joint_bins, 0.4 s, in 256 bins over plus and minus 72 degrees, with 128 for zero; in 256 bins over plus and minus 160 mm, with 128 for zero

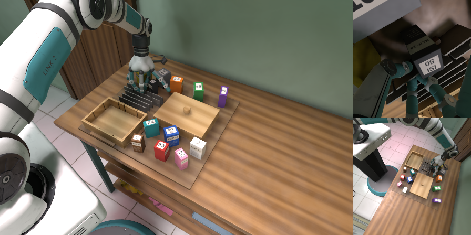R joints -31 70 58 0 70 -160, 586 312 46, -27 -17 -95, -94 -17 29, 11, tips 0 -12 147, 112 -36 129, 8 12 147, -8 12 147, -112 -36 129. Torso joints 752. Base. Camera 149 -304 685, 48 46 -75, 68 -73 -1

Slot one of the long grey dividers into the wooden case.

128 128 128 128 128 128 13 128 131 128 128 128 128 125 124 125 131 124 126 128 128 128 128 128 128 128
